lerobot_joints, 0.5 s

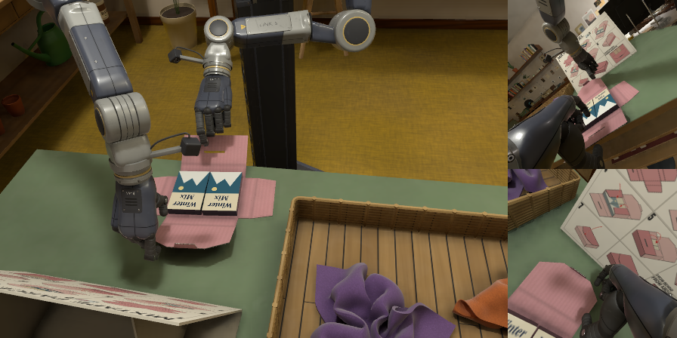R joints 42 83 -116 60 84 -49 41, 582 -323 53, -32 9 -94, 91 -26 -33, 35, tips 15 12 111, 16 82 113, 6 43 74, -10 40 66, -22 40 59. L joints -33 29 -63 77 -30 -81 82, 346 -212 53, 31 -9 -95, -91 26 -32, 36, tips 15 -12 111, 15 -82 113, 6 -44 74, -10 -40 66, -21 -39 60. Torso joints 694. Base. Camera 1084 -184 661, -71 6 -70, 16 98 -8
{"right_j1.pos": 42.3, "right_j2.pos": 82.6, "right_j3.pos": -116.4, "right_j4.pos": 59.7, "right_j5.pos": 84.2, "right_j6.pos": -49.3, "right_j7.pos": 40.6, "right_grip.pos": 37, "right_thumb_x.pos": 15.2, "right_thumb_y.pos": 11.9, "right_thumb_z.pos": 111.4, "right_index_x.pos": 15.6, "right_index_y.pos": 81.5, "right_index_z.pos": 112.6, "right_middle_x.pos": 6.1, "right_middle_y.pos": 43.3, "right_middle_z.pos": 74.3, "right_ring_x.pos": -9.9, "right_ring_y.pos": 40.4, "right_ring_z.pos": 65.8, "right_little_x.pos": -21.6, "right_little_y.pos": 39.5, "right_little_z.pos": 59.4, "left_j1.pos": -33.2, "left_j2.pos": 29.0, "left_j3.pos": -62.7, "left_j4.pos": 77.3, "left_j5.pos": -29.7, "left_j6.pos": -80.5, "left_j7.pos": 81.9, "left_grip.pos": 37, "left_thumb_x.pos": 14.9, "left_thumb_y.pos": -12.0, "left_thumb_z.pos": 111.3, "left_index_x.pos": 15.4, "left_index_y.pos": -82.0, "left_index_z.pos": 112.6, "left_middle_x.pos": 6.0, "left_middle_y.pos": -43.6, "left_middle_z.pos": 74.2, "left_ring_x.pos": -9.6, "left_ring_y.pos": -39.9, "left_ring_z.pos": 65.8, "left_little_x.pos": -21.3, "left_little_y.pos": -39.2, "left_little_z.pos": 59.9, "t1.pos": 694.2, "forward.pos": 0.0, "left.pos": 0.0, "turn_left.pos": 0.0}

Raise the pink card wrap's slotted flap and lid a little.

{"right_j1.pos": 61.2, "right_j2.pos": 82.1, "right_j3.pos": -117.1, "right_j4.pos": 75.3, "right_j5.pos": 82.3, "right_j6.pos": -31.8, "right_j7.pos": 19.1, "right_grip.pos": 37, "right_thumb_x.pos": 14.8, "right_thumb_y.pos": 11.5, "right_thumb_z.pos": 112.1, "right_index_x.pos": 15.6, "right_index_y.pos": 81.3, "right_index_z.pos": 112.5, "right_middle_x.pos": 6.1, "right_middle_y.pos": 44.1, "right_middle_z.pos": 73.7, "right_ring_x.pos": -9.9, "right_ring_y.pos": 40.1, "right_ring_z.pos": 65.9, "right_little_x.pos": -21.4, "right_little_y.pos": 39.5, "right_little_z.pos": 59.5, "left_j1.pos": -31.4, "left_j2.pos": 31.4, "left_j3.pos": -51.6, "left_j4.pos": 79.8, "left_j5.pos": -18.9, "left_j6.pos": -91.6, "left_j7.pos": 83.0, "left_grip.pos": 37, "left_thumb_x.pos": 15.0, "left_thumb_y.pos": -12.8, "left_thumb_z.pos": 111.8, "left_index_x.pos": 15.4, "left_index_y.pos": -82.1, "left_index_z.pos": 112.5, "left_middle_x.pos": 6.0, "left_middle_y.pos": -43.6, "left_middle_z.pos": 74.1, "left_ring_x.pos": -9.7, "left_ring_y.pos": -39.9, "left_ring_z.pos": 66.2, "left_little_x.pos": -21.1, "left_little_y.pos": -39.0, "left_little_z.pos": 60.3, "t1.pos": 695.4, "forward.pos": 0.0, "left.pos": 0.0, "turn_left.pos": 0.0}
